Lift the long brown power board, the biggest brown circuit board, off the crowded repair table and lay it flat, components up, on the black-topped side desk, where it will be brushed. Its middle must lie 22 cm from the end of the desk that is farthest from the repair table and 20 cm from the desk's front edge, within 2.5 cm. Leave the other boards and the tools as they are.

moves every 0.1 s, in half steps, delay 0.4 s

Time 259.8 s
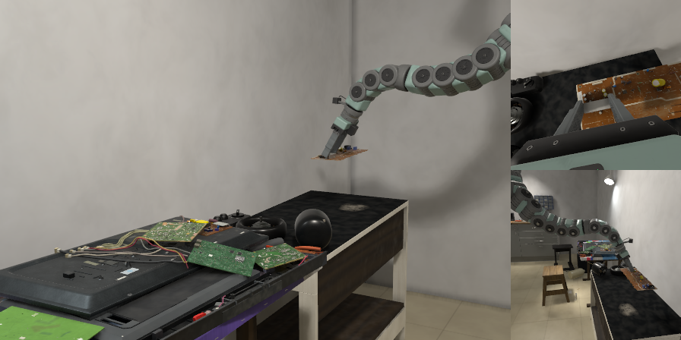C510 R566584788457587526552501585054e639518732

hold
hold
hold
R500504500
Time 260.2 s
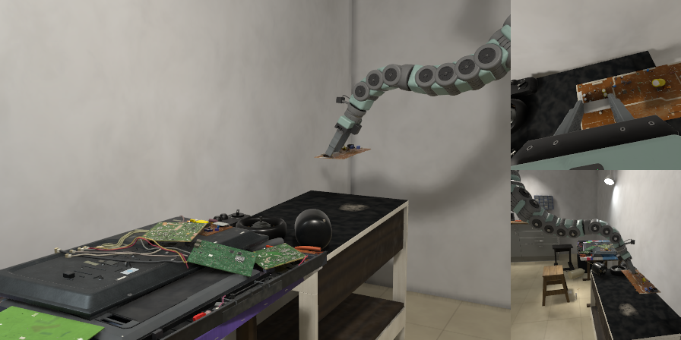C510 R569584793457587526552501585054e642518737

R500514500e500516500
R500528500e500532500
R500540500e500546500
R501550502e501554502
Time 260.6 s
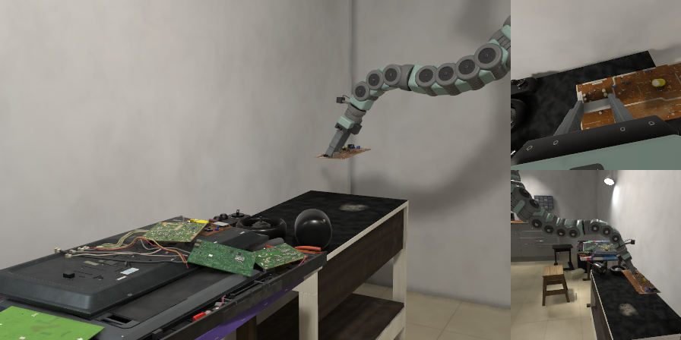C510 R569584793457587526552501585054e643518737

R501558502e503556501
R501556502e503554501
R498548501e500550500
R498542501e499548498
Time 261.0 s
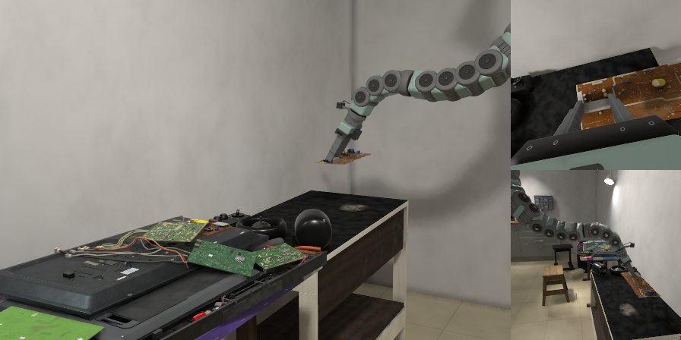C510 R569590793457587526552501585054e642523737

R500544500e499548498
R501544502e500548500
R499542503e500548500
R498538501e499546498
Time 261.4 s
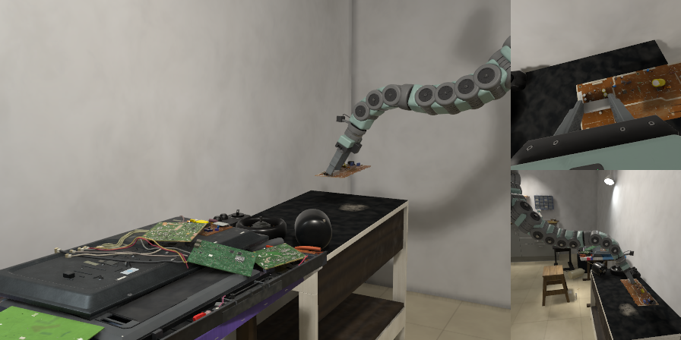C510 R569603793457587526552501585054e643534738

R500530500e499542496
R500516500
hold
hold
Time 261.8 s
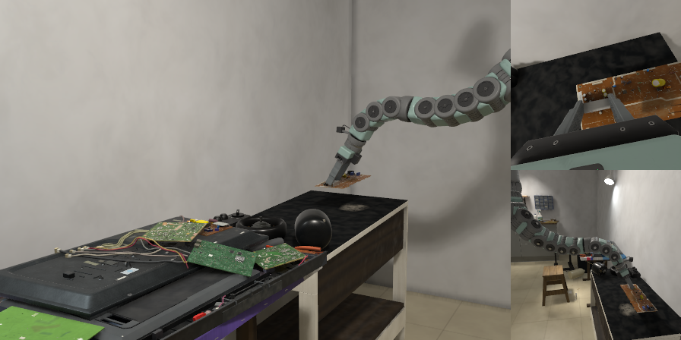C510 R569612793457587526552501585054e643544738

hold
hold
hold
R493516498
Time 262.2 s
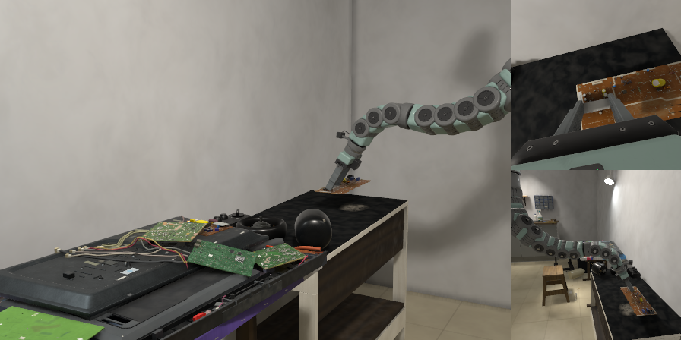C510 R569616793457586526552501585054e642549737

R487536494
R485546493
R486552492
R490548495
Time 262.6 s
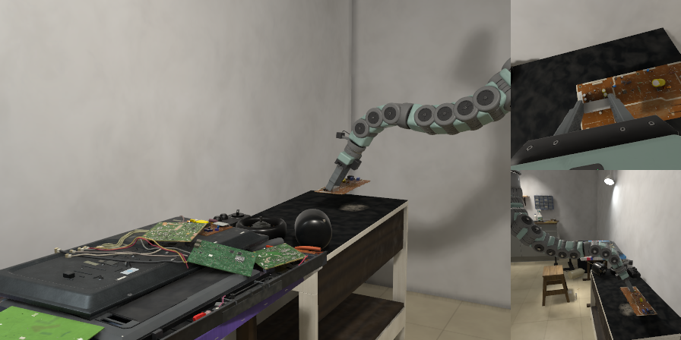C510 R569617793457587526552501585054e643549737

R493546494
R497536499503500501500
R499526503
R501522497
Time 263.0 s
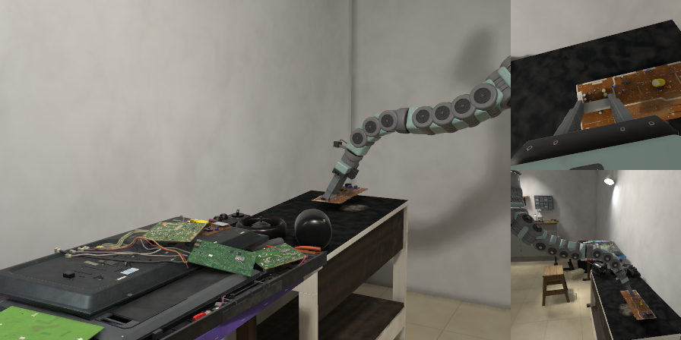C510 R566626792457587526552500585054e641550740

R499514498500500500500
hold
hold
hold
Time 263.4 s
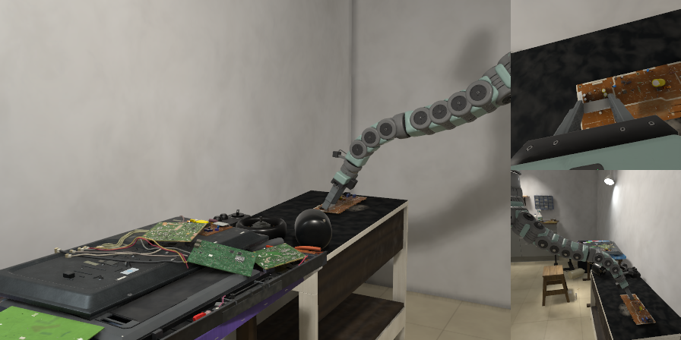C510 R566635791457586526552500585054e641551743

hold
R502504499499500498514
hold
hold
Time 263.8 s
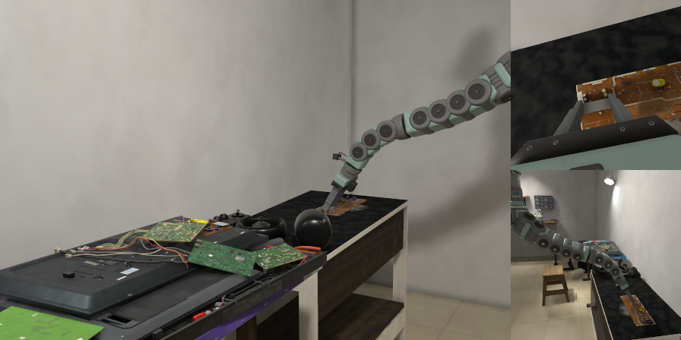C510 R565636791456586526552501585054e641551744

hold
hold
hold
R500498500500500500532
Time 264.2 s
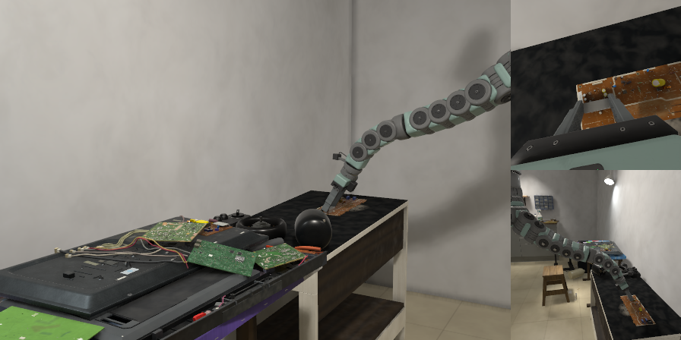C510 R565636791456586526552501585054e641551744

R507488495
R514472491
R521454483
R528440485
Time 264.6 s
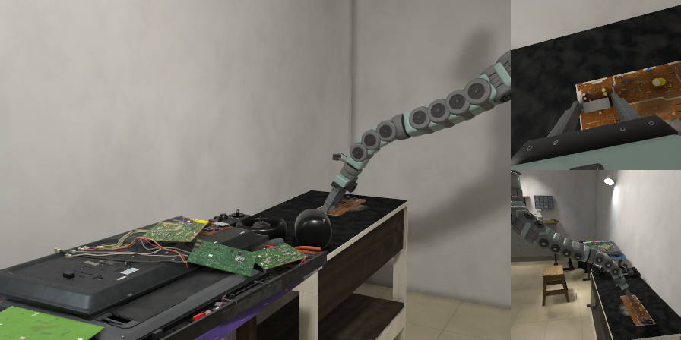C510 R565636791457586526552501585072e640550745

R533430481
R537424479
R537424479
R535430480
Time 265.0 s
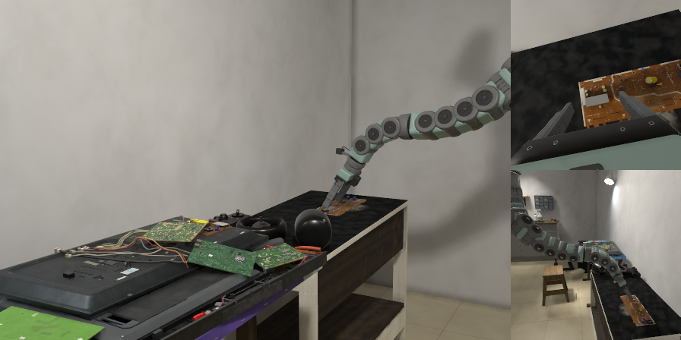C510 R569629789456586526552501585100e643554737

R528444483
R521458488
R511474496
hold
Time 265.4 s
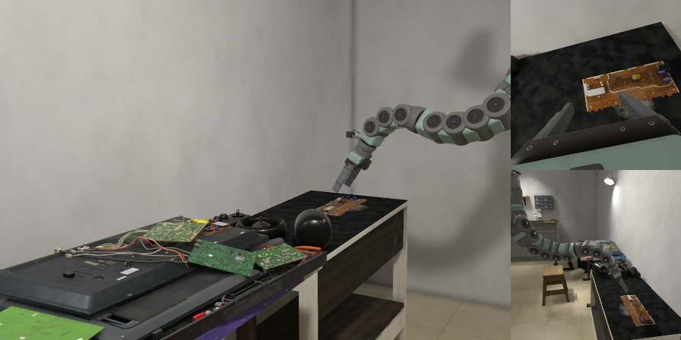C510 R577613784456586526552501585100e646555725

hold
hold
hold
hold
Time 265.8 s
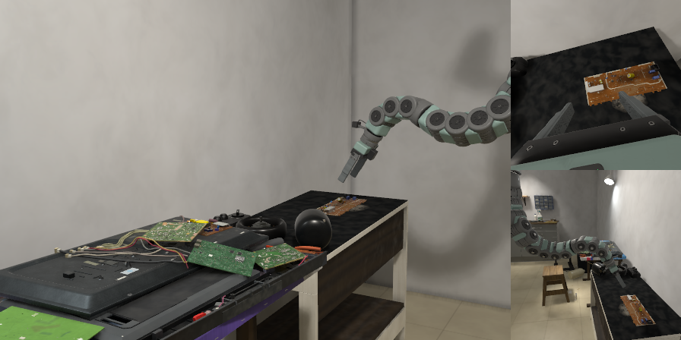C510 R581605782456586526552501585100e647553719

hold
hold
hold
hold
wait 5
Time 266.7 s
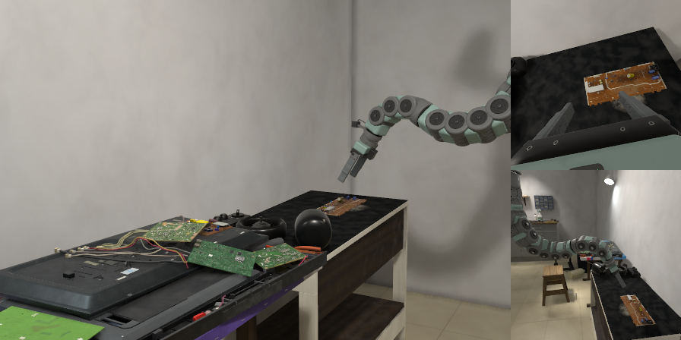C510 R581605782457586526552501585100e646552720

hold
hold
hold
hold
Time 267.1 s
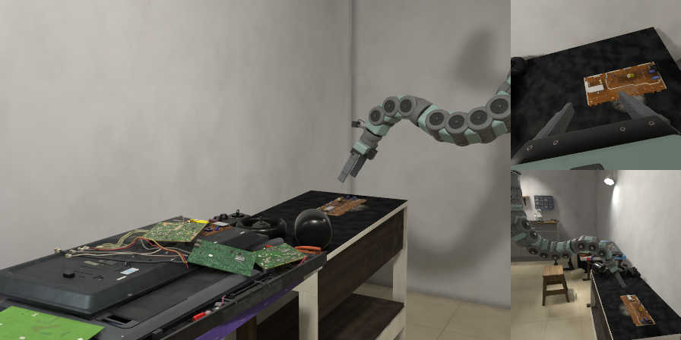C510 R581605782457586526552501585100e646552720

hold
hold
hold
hold
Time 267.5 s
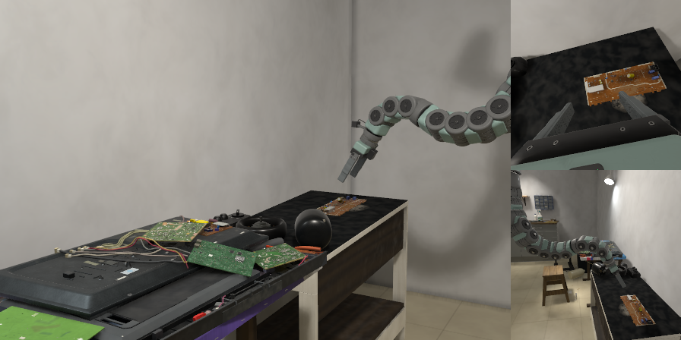C510 R581605782457586526552501585100e646552720

done
